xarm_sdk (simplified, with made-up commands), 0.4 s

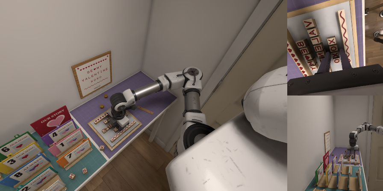R 577 113 38, -1 0 -100, -96 -26 1, 27. Base. Camera 218 287 780, 50 -43 -75, -52 -85 14
arm.set_servo_cartesian([576.9, 112.9, 37.8, 179.7, 0.0, -74.7])
arm.set_gripper_position(208)
base.move(0.0, 0.0, 0.0)

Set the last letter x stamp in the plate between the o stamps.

arm.set_servo_cartesian([573.0, 112.1, 115.4, 179.6, 0.0, -74.7])
arm.set_gripper_position(463)
base.move(-0.2, -0.1, 0.0)
